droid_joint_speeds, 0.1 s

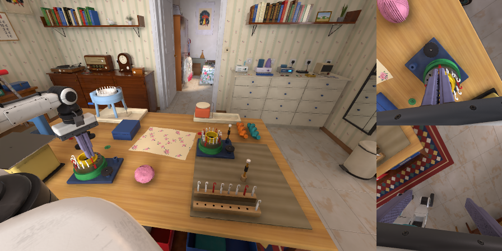R joints 129 46 -101 93 -62 106 -132, 432 -250 384, 0 0 -100, 0 -100 0, 128. L joints 93 118 -92 88 89 -90 -108, 167 695 139, 0 0 -100, -97 -22 0, 3. Torso joints 381. Base. Head 46 32. Camera 133 64 573, 59 61 -52, 72 -70 0

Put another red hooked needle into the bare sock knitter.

[0.00, 0.00, 0.00, 0.00, 0.00, 0.00, 0.00, 0.00, 0.00, 0.01, -0.07, 0.01, 0.00, 0.07, 0.01, 1.00, 0.000, 0.000, 0.000, 0.00, 0.00, 0.00]
